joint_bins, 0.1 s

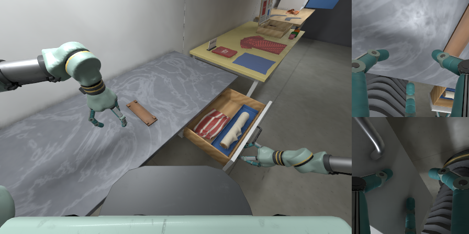R joints 86 77 -143 108 -15 1 -44, 376 -373 746, 43 44 -79, -90 31 -31, 71, tips 0 -43 146, 38 22 147, -37 22 147. L joints 104 53 -99 120 -115 106 33, 420 250 1001, 0 0 -100, 100 2 0, 84, tips 0 50 146, 43 -25 147, -43 -25 147. Torso joints 368. Base. Head 0 50. Camera 101 -2 1398, 64 0 -77, 0 -100 0

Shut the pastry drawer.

128 117 129 127 134 121 134 131 128 128 128 128 128 128 128 128 128 128 128 128 128 128 128 128 151 128 128 128 128 128 128 128 128 128 128 128 128 128 128 128
